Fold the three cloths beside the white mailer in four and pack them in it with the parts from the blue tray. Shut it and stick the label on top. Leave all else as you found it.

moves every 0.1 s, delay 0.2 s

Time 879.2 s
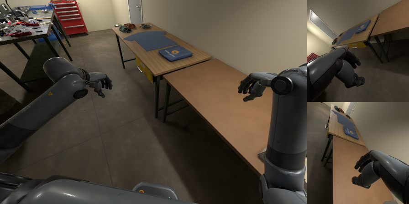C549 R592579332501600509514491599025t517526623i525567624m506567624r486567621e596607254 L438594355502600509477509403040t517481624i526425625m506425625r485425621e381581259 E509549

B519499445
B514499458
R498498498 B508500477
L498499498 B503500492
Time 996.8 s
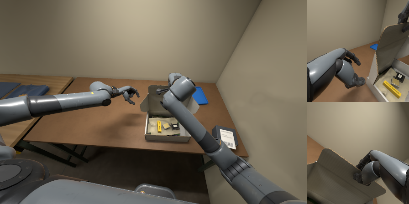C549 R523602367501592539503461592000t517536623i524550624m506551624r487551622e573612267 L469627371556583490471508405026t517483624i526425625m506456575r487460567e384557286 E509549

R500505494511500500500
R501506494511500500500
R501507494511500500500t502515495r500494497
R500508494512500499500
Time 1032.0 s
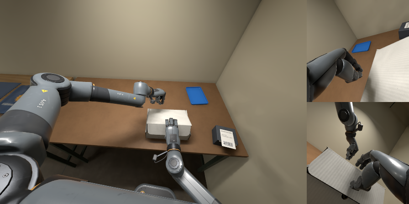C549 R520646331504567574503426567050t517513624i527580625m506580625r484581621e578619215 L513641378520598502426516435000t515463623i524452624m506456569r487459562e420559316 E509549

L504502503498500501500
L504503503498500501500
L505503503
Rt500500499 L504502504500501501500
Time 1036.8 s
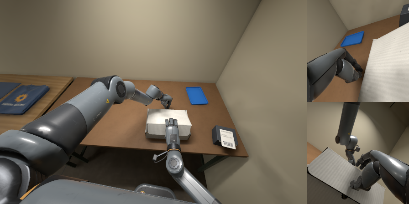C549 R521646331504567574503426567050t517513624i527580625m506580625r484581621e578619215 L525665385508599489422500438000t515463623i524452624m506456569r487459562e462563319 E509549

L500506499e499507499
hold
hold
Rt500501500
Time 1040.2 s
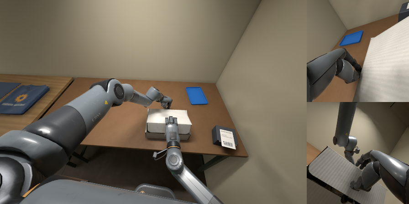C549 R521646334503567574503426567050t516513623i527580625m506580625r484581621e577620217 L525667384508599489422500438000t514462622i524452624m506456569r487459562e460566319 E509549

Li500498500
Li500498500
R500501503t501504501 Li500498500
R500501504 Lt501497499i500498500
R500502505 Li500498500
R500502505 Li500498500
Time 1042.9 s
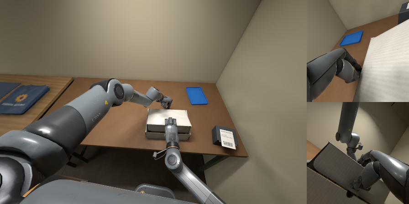C549 R521653335503569572503427569051t517513624i527580625m506580625r484581621e577620219 L525667384508599489422500438000t514462623i524452624m506456569r487459562e460566319 E509549

R500505499491499501500t500503499
R500505499491500501500t500502499i500500501
R500504500490500500500t500505499i500498500r501494500
R501503500489500500500t500509500i500496500m500498500
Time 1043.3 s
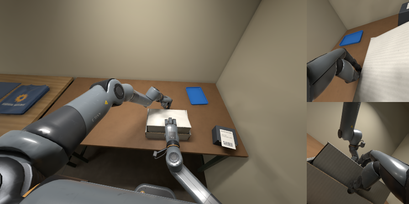C549 R520654335502577563503436577054t517511623i527581625m506581625r484581621e573621216 L525667384508599489422500438000t514462623i524452624m506456569r487459562e460566319 E509549

R501503500489500501500t500507500i500495499
R500504500490501501500m500497500r500499499
R500504500490501500500t500503500i500497500r500499499
R500503500490500500500t500501500i500499500r500499500
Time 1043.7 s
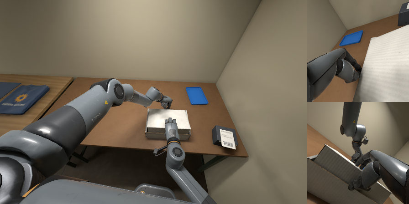C549 R521656334502586551504449586047t517516623i526578624m506580625r485576621e569622215 L526667384508599489422500438000t515462623i524452624m506456569r487459562e461566319 E509549

R500502500489500501500r500500501
R500503500489500501500t500499500m500499500
R500503500490500500500t500498500i500501500r500503500
R500503500490500500500t500497500i500502500m500501500r500504499
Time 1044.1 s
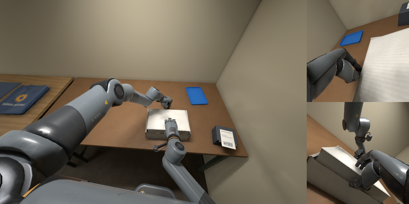C549 R521657333501592538504462592045t517517623i526577624m506579625r485576621e568622218 L526667384508599489422500438000t515462623i524452624m506456569r487459562e460566318 E509549

R500503501489500500500i500502500
R500503501489500501500m500501500r500502500
R500503501490500501500
R500503501492500500500
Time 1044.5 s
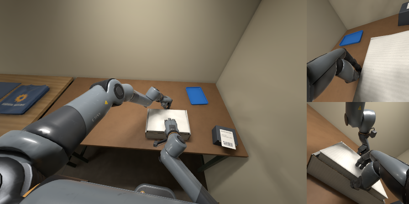C549 R521659333501598522504478597049t517514623i526579624m506580624r485579621e566623223 L525667384508599489422500438000t515462623i524452624m506456569r487459562e460566319 E509549

R500502501495500500500
R500502500497500500500
hold
hold
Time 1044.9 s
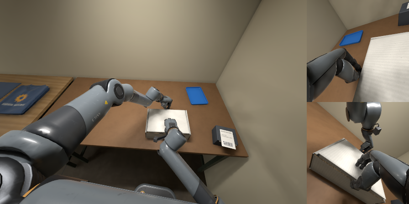C549 R520659333501599514504486599049t517514623i527579624m506581624r484580621e566623226 L525667384508599489422500438000t515462623i524452624m506456569r487459562e460566318 E509549

hold
Rm500499500
R500503500
hold
R500503500m500499501
R500503500
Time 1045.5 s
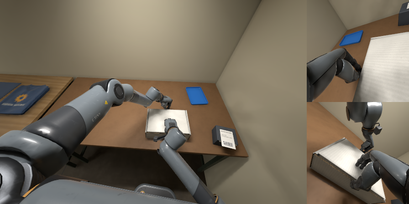C549 R520660333501599514504486599050t517514623i527579624m506581624r484580621e566623226 L525667384508599489422500438000t515462623i524452624m506456569r487459562e460566319 E509549

R500504500
R500504500
R500504499
R500503499
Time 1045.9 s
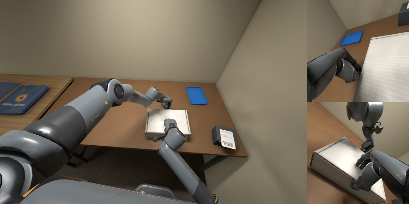C549 R521661333501599514504486599049t517514623i527579624m506580625r484580621e565623226 L525667384508599489422500438000t515462623i524452624m506456569r487459562e460566319 E509549

R500503499
R500504500
R500504500m500499500
R500503500
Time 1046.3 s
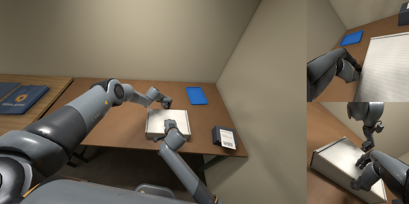C549 R520662333501599514504486599049t517514623i527579624m506580625r484580621e565623225 L525667384508599489422500438000t515462623i524452624m506456569r487459562e460566319 E509549

R500504499
hold
hold
hold
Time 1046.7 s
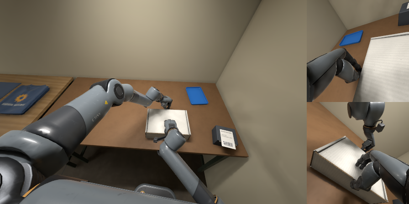C549 R520662333501599514504486599049t517514623i527579624m506580624r484580621e565623225 L525667384508599489422500438000t515462623i524452624m506456569r487459562e460566319 E509549

R500499499 L500498504
R500494499 L499494507
R501489500500501500500 L497489507e496497503
R501485500502501500500 L496486504e491493505
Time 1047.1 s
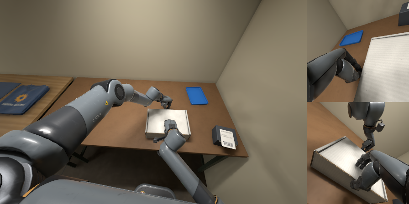C549 R521661333501599514504486599049t517514623i527579624m506579625r484580621e565623225 L525665385508599489422500438000t515462623i524452624m506456569r487459562e461566318 E509549

R501486498503501500500 L494484502e488486505
R502488496503501500500 L494483500
R503490495 L494481500
R504492495502501500500 L494481500
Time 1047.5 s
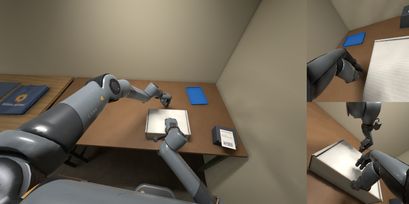C549 R521656332501599517505483598049t517514623i527579624m506579625r484580621e566623223 L523659386508599489422500438000t515462623i524452624m506456569r487459562e457560320 E509549

R505495496502501500500 L494484501499500500500
R503497497502500500500e507498495 L496488500
R502499498 L498494500
L499498500
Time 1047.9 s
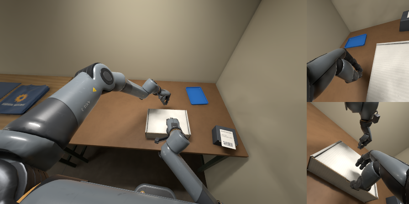C549 R523653330501598520506480598049t517514623i527579624m506579625r484580621e567623221 L521652386509599489422500438000t515462623i524452624m506456569r487459562e453553322 E509549

hold
hold
R508496496503499500500t500502500i500498500m500498499r500498500
R517492491506497500500t500504500
R529490486509495500500t500502500m500499500 Li500499500
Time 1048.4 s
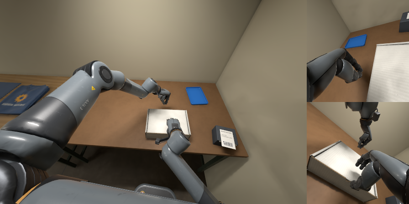C549 R523653330501598520506480598049t517514623i527579624m506579625r484580621e569622219 L521652386508599488422499438000t515462623i524452624m506456569r487459562e453553322 E509549

R537488483512493500500t500503500i500499500m500499500
R540489481513492501500t500499500
R540491481513492501500t500499500 Li500498500
R539495482513493500500 Li500498500
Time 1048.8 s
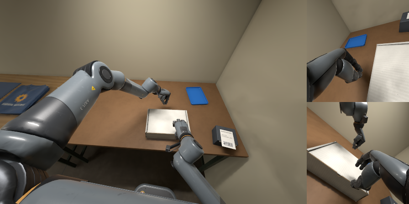C549 R536648325498594535498465594044t517517623i526577624m506577624r485578621e582615205 L521652386508599488422499438000t515462623i524452624m506456569r487459562e453553322 E509549

R539498483514493500500 Li500498500
R541503482515494502500m500501500 Li500498500
R543507481515496503500 Li500498500
R545510480515497502500
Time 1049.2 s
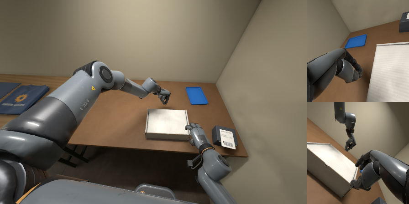C549 R553646318492585552488447584045t517516623i526577624m506577624r485578621e581606186 L521652386508599488422499438000t515462623i524452624m506456569r487459562e453553322 E509549

R545512480515497502500
R544513482515497503500 Lt500498499
R541513484515497503500
R537513485515499503500
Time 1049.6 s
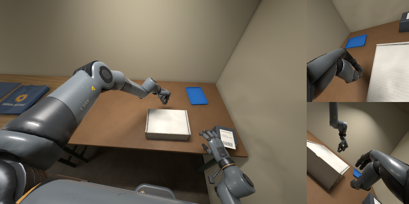C549 R572649310486571569486429569045t517516623i526577624m506578624r485578621e566607181 L521652386509599489422500438000t515462623i524452624m506456569r487459562e453553322 E509549

R531512487514503502500
R526511488513507501500
R522511488512509500500e490508510
R520511488512511501500e494507509 Lt501497499
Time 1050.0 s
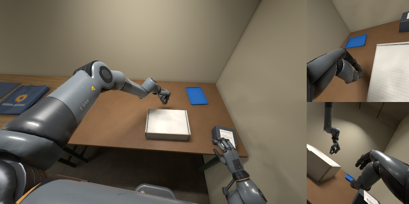C549 R586654305484553583489415552045t517516623i526577624m506578624r485578621e561611186 L521652386508599489422499438000t514463622i524452624m506456569r487459562e453553322 E509549

R520512489512511501500e496507510
R519512491512511500500e498508513
R518513492512511500500e500508514
R516513493511511501500e503508517
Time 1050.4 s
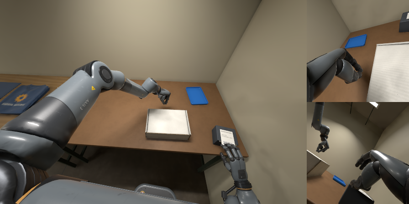C549 R596658300497537593497407537045t517516623i526577624m506578624r485578621e560614190 L521652386508599489422500438000t514462622i524452624m506456569r487459562e453552322 E509549

R515513495511511501500e505509520
R515514498512511499500e508510525
R514515501512511499500e510512530
R512513503509509499500
